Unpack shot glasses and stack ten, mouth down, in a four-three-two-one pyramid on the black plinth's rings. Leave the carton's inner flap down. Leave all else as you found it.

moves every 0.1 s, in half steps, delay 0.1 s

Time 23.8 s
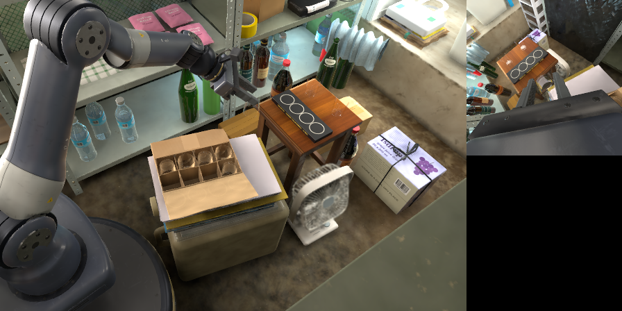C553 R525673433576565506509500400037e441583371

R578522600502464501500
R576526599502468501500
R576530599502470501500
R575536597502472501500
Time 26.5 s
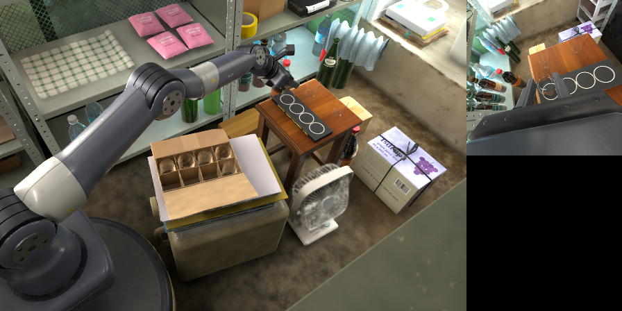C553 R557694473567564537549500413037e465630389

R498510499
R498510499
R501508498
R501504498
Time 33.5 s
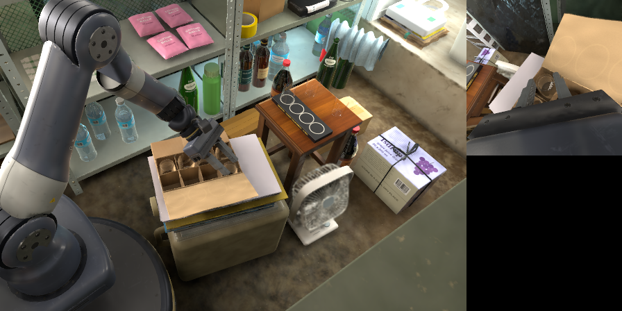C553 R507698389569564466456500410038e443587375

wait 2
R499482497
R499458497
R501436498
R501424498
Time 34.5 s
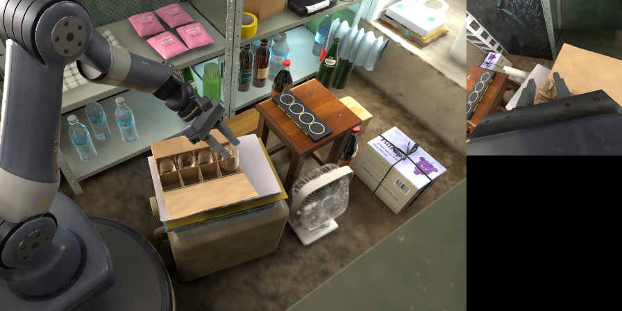C553 R508678390569564467456501410038e436575363

R571460559511470485500
R577468578509458484500
R573474592505448485500
R561478602503440486500
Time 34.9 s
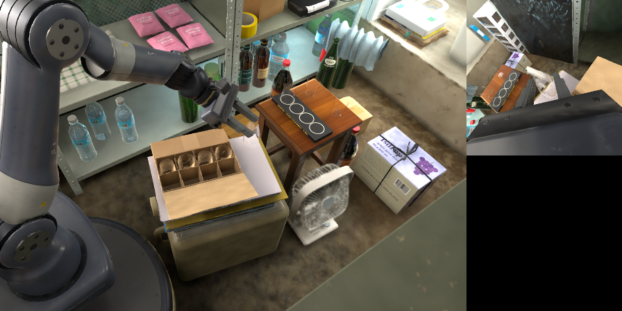C553 R522669402580559488476512404038e438575361

R544484614499430489500
R527496621494422492500
R504512620487414496500
R485524607481414500500
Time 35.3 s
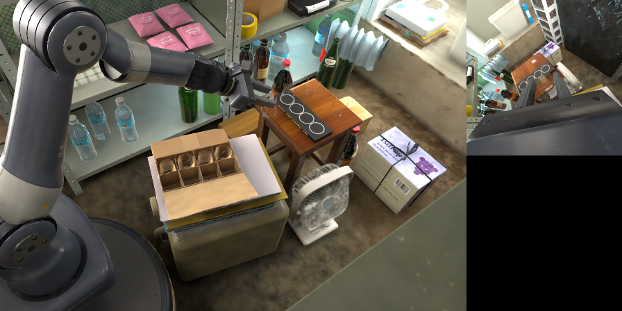C553 R533666427580552528527511404038e443578362

R480520573485436499500
R485516539491462501500
R486510523495476503500
R487508519496478501500
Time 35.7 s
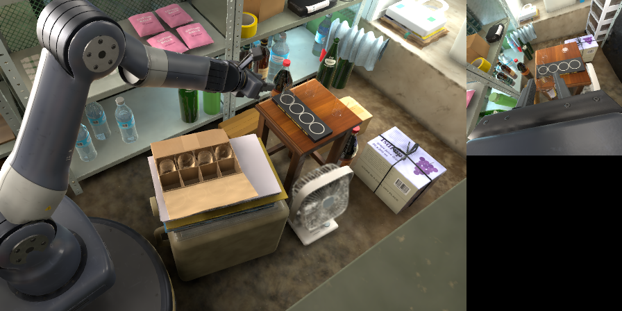C553 R529670443560557556567501426038e448581363

R489506520496478499500
R491506520497478497500
R490504518497478497500
R489506520496476499500
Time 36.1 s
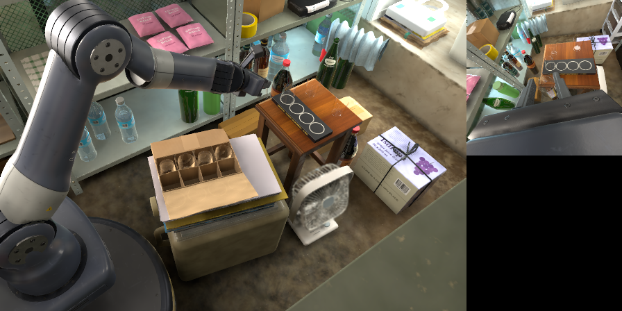C553 R527672448550558564580498440038e451583364

R486516529496462501500
R482530540495442503500
R507544530493448508500
R550554508489476513500
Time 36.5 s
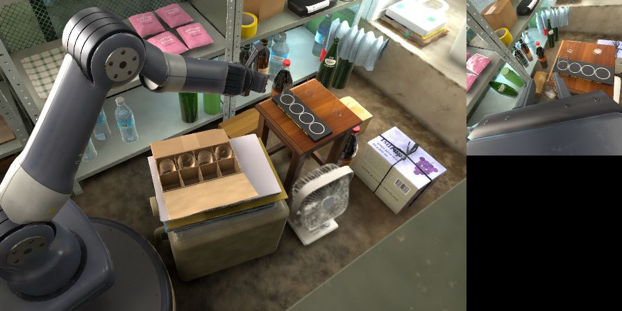C553 R524677455526562574595498469038e459591366

R588554496490502511500
R609546494496520507500
R609530503502526501500
R604518511506522494500
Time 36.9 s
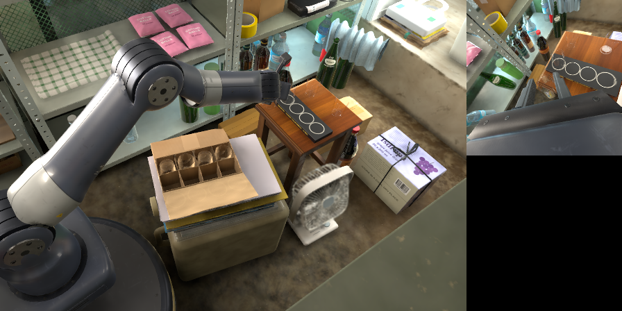C553 R540688454521568570595503468038e469604368

R585514522507514492500
R563516527
R546518528503504497500
R536518525
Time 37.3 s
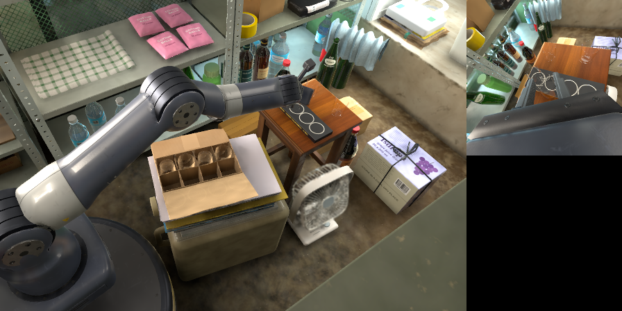C553 R558693458531565569591501459038e477620372

R522512516
hold
hold
R500496500
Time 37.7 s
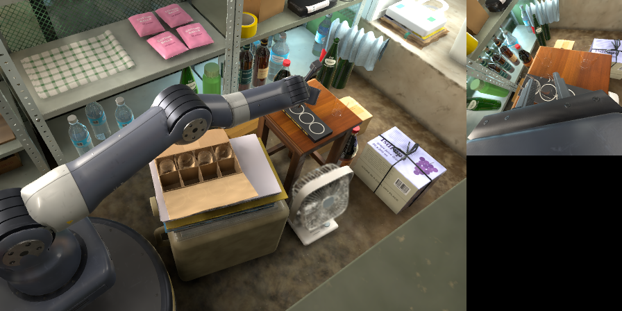C553 R564696462532564569591501458038e480631374

hold
hold
hold
R496498499
R492500497501498498500
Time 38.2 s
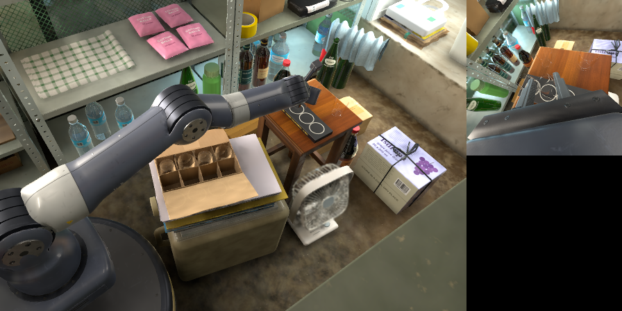C553 R564696462532564569591501458038e480631374

R490502499
R489502496
R491504497
R496506499
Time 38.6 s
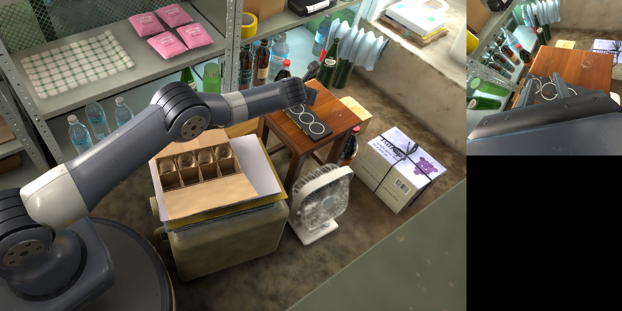C553 R562697462532564570591500458038e479629374

R498508499
R498506499
R498506499
R500506500
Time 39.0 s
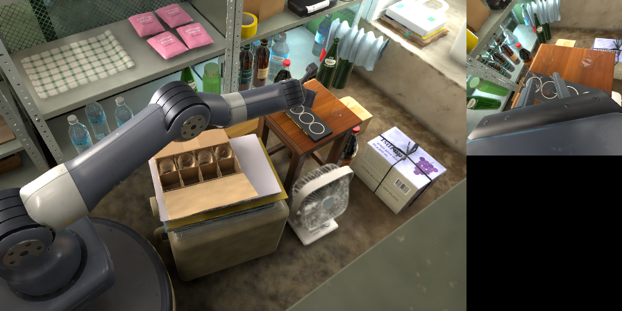C553 R562698462532564570591500458038e479629374

R501504498
R499504497
R499506497
R500498500
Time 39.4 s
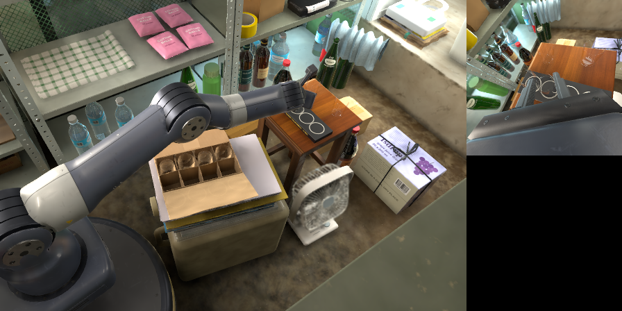C553 R562700462532564570591500458038e479630374

hold
hold
R499498497
hold
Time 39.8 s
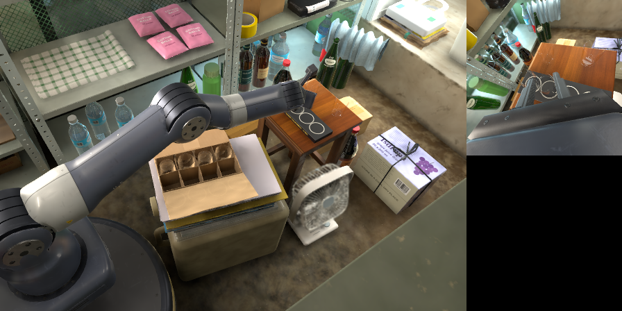C553 R562700462532564570591500458038e479630374

hold
R500498500500500500510
R500498500500500500508
hold
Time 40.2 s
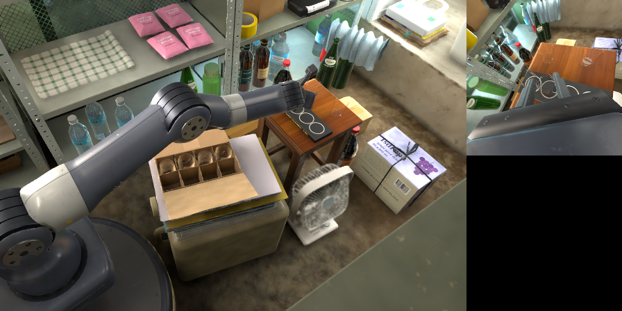C553 R562700462532564570591500458040e479630374

hold
hold
R499498497
hold
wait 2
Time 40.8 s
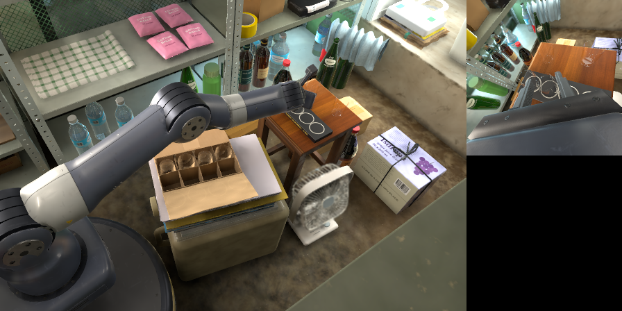C553 R562700462532564570591500458046e479630374

R496484494
R485468487499500502500
R456456481501504509500
R429452480506510515494
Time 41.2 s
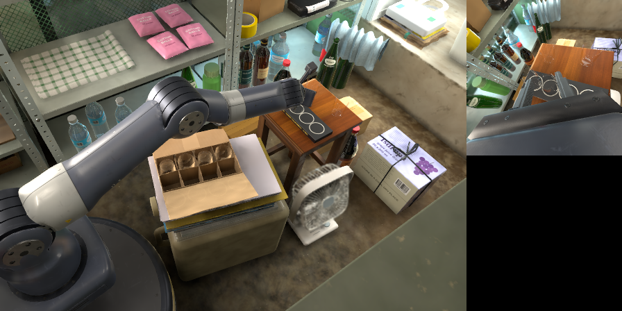C553 R557694459531565570590503457046e477620372

R418438485518530515500
R425432484527552513500
R446442459528570511500
R467460430522582509500
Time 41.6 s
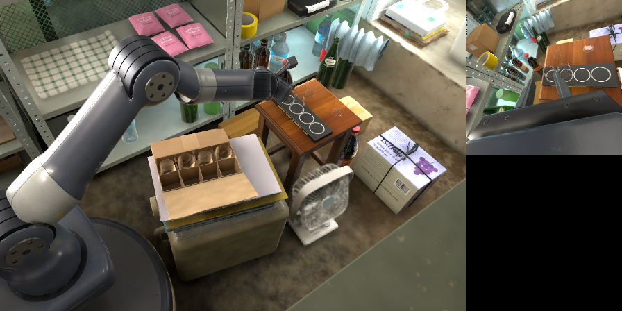C553 R542681455550556566569521431040e462597370

R475472418519580506500
R474474420519572500500
R469478416516568497500
R455490403506568500500
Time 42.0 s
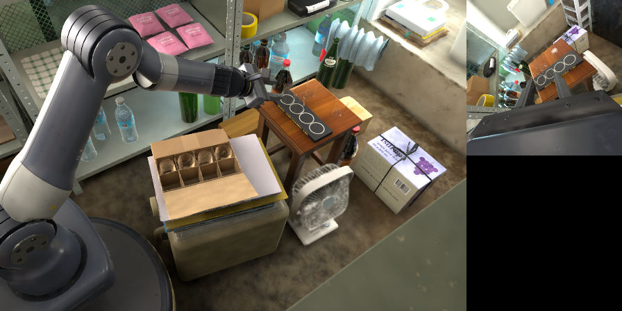C553 R538676440575552541528532409040e453588369

R440502396499564504500
R427514397491558508500
R418522405485550512500
R410526417482542515500
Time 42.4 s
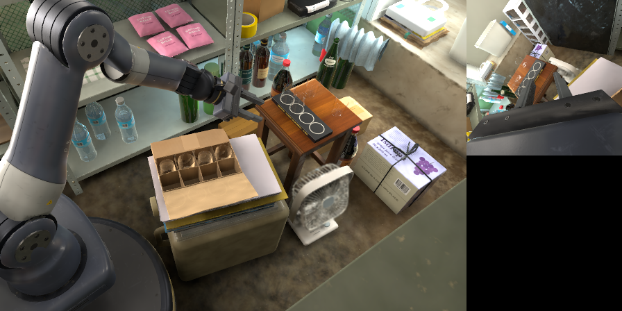C553 R522677416583556499480527406040e441581369

R403530425482536517500
R399532437482528517500
R397534449480522516500
R409540463478512514500
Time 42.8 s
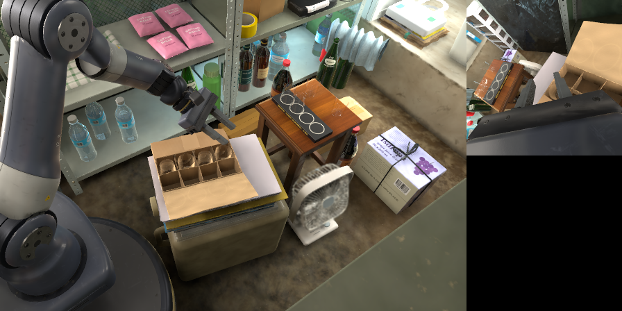C553 R503683402574562476460513409040e435579370

R434544478484504511500
R466544489489502507500
R489534496
R498516499499500502500
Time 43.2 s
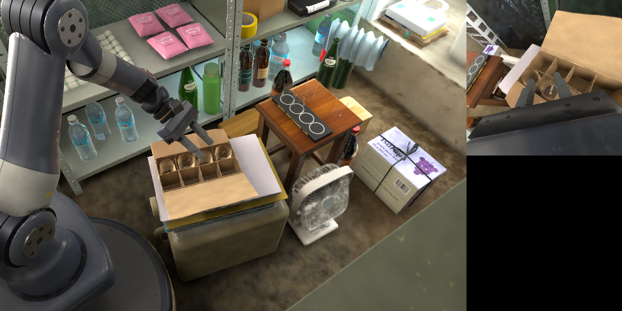C553 R491693398569564466456500410040e432583376

hold
hold
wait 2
R501502498
R503506499
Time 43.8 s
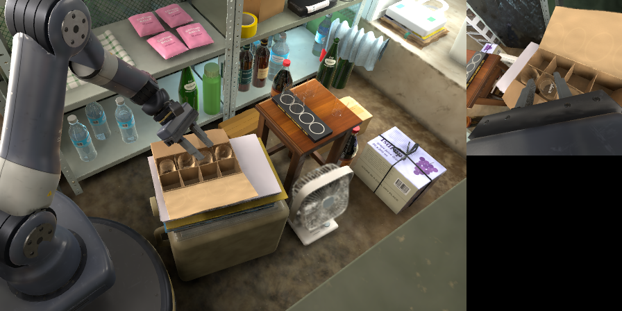C553 R491693398569564466456500410040e432583376

R503510499
R501510498
R500510500
R500510500
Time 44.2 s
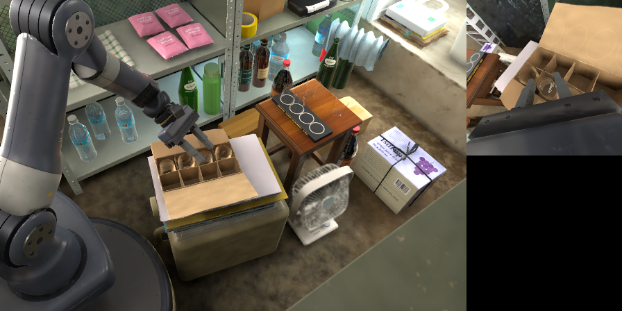C553 R491695398569564466456500410040e433584377

R500508500
R501508498
R501508498
R500506500
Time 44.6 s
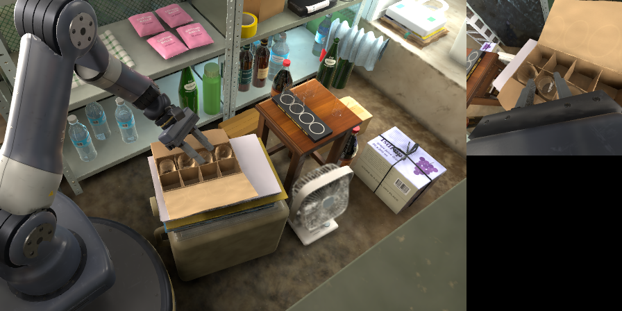C553 R491698398569564466456500410040e433585379

R500498500
hold
hold
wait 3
R498500499500500500497
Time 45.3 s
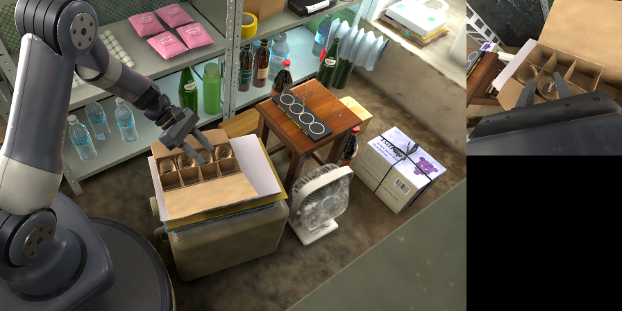C553 R491698398569564466456500410040e433586379

R498502499
R501504498
R501506498500500500495
R501504498
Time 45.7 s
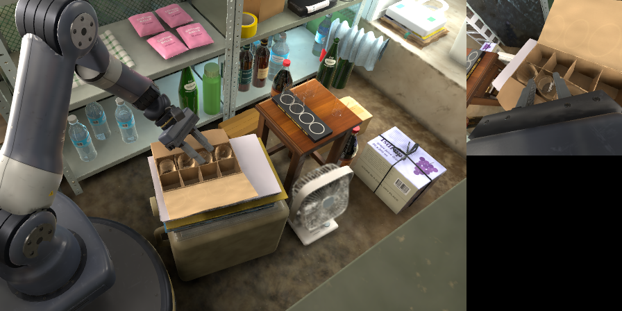C553 R491698398569564466456500410038e433586379

R501502498
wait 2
R501482498
R501460498
R499438497
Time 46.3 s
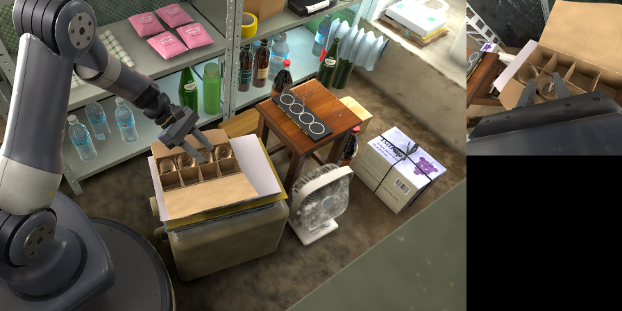C553 R491695398569564466456500410037e433585378

R499426497
R501420498
R504424499500500500500
R525438513499496502500
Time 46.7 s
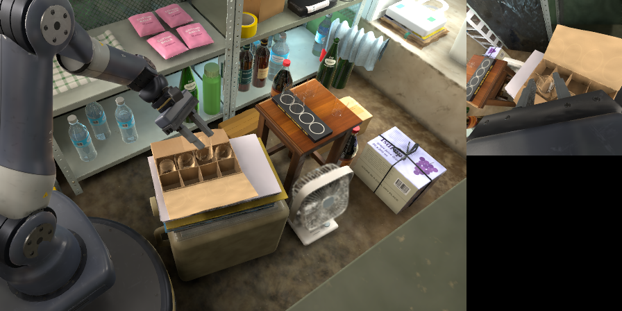C553 R491680398569564466456500410037e429577369

R551454530500492500500
R577478547500488500500
R596498560500482500500
R604512562500476500500
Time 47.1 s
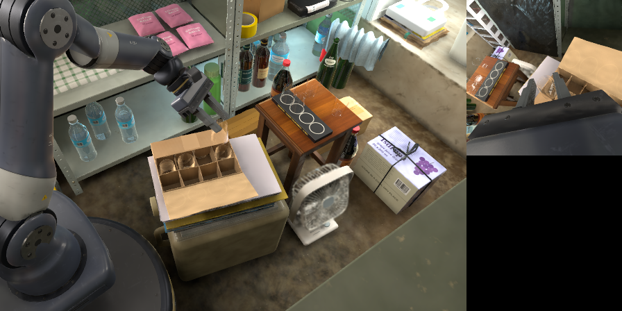C553 R504672406571565471463499407037e431576366

R603518564503474499500
R601522563503474499500
R601526563501472498500
R599530563500472500500
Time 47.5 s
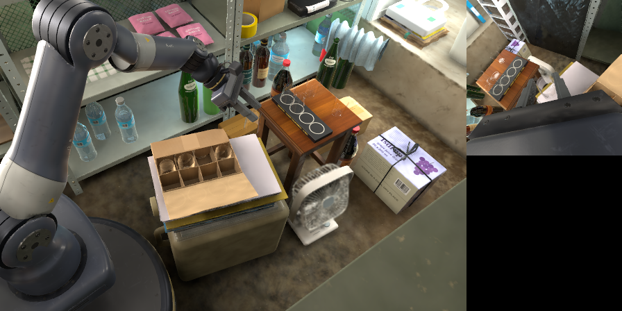C553 R526676420575565485480500402037e442584372

R601534565502474501500
R599534563503476499500
R597536562501476498500
R594540561500478500500
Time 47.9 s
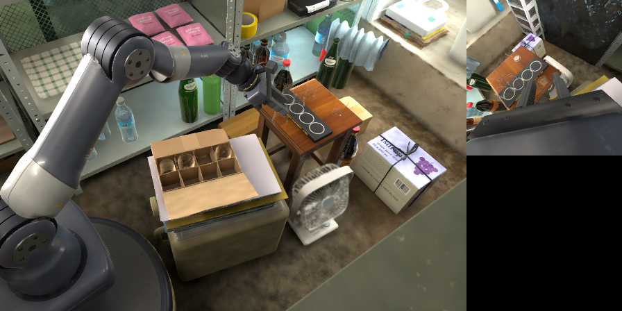C553 R551685435576565500501499400037e458603380

R587542556502484501500
R569538546503490499500
R553534537
R541526528
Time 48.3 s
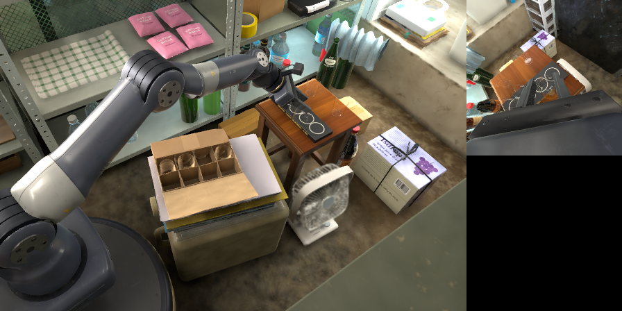C553 R565692445576565506508500400037e466618383

R531522521
R515510511
hold
R500498500
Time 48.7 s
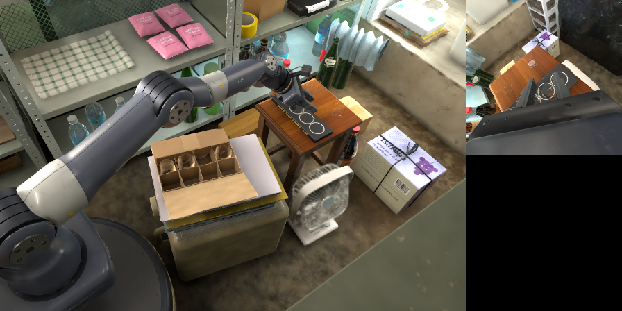C553 R571696448576564507509500400037e470633386

hold
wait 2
R499498502
R500500506
R501502509500498500500
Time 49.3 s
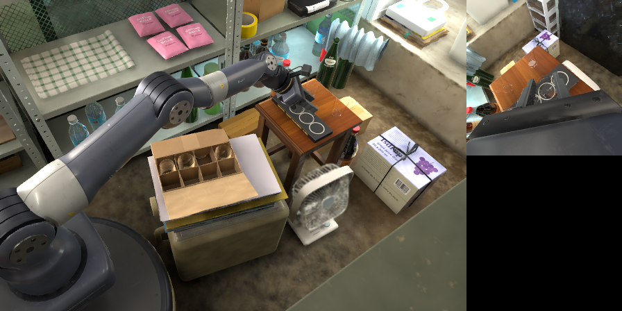C553 R571696449576564507509500400037e470633386

R501502509
R499502508
R499504504
R500506500
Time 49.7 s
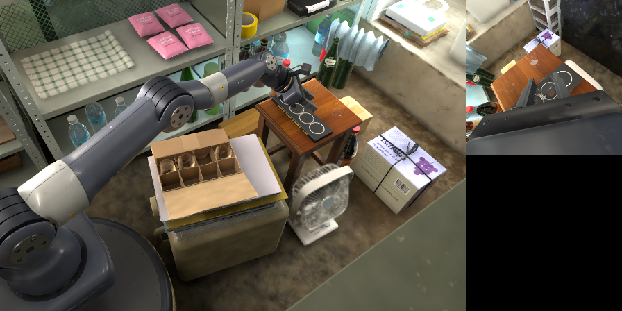C553 R571698451576564507510500400037e470638387

R501506498
R500506500
R498504499
R499498497
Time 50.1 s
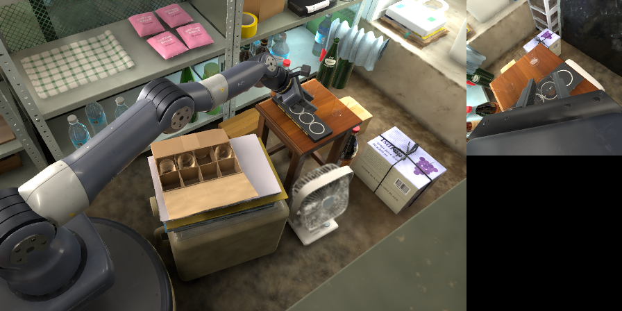C553 R571699451576564507509500400037e470639387

hold
hold
hold
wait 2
R500498500500500500510
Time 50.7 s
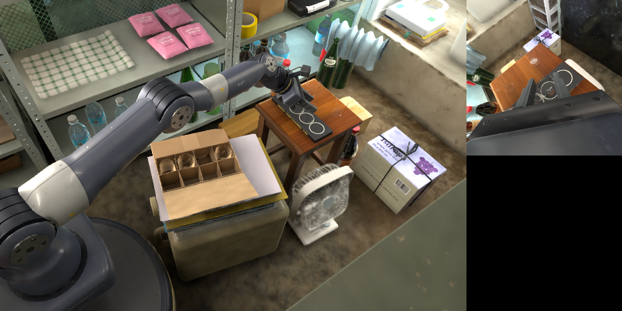C553 R571699451576564507510500400037e470638387

R500498500500500500509
hold
hold
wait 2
R491482497
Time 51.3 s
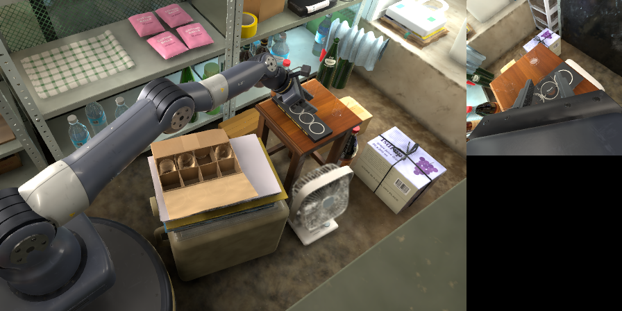C553 R571699451576564507510500400046e470639387

R479466493499502502500
R454456480501504504500
R428460463501508509494
R405460449503512511500
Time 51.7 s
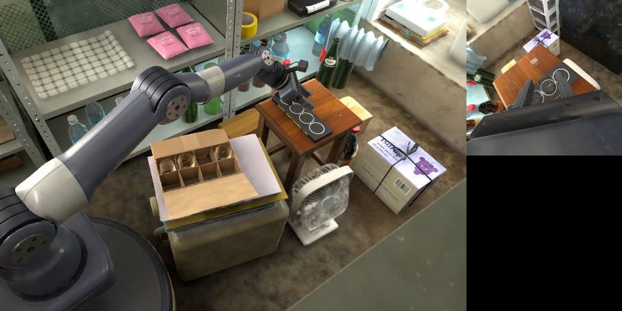C553 R566693449575566506508500400046e467627386

R394470439502516513500
R389476434502518513500
R387480433500520513500
R387484433498522512500
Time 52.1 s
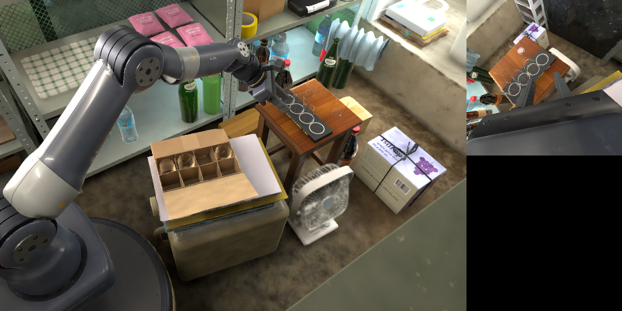C553 R544686437570572500498503400040e456601380

R390486432497524509500
R389488429496524507500
R388492431495524503500
R386494430494522498500
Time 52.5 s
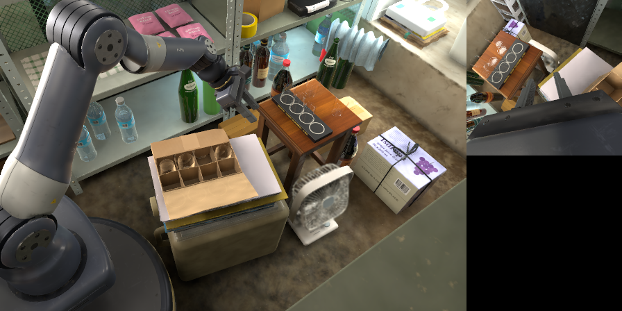C553 R521683423564576488481500402040e444586374

R389496434493520496500
R389500434494520492500
R390504432495518490500
R388508431496514488500
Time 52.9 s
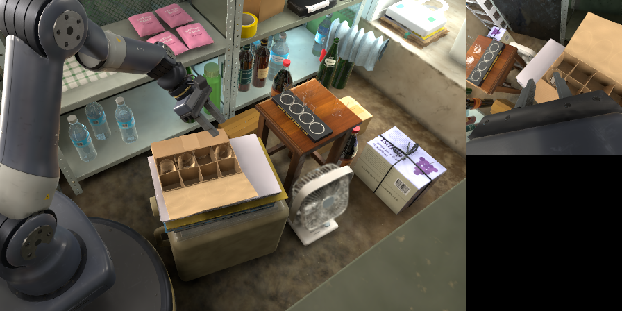C553 R496682408564573476467498406040e432578369

R391512434497512489500
R400526439499510489500
R416538449499508491500
R446544467
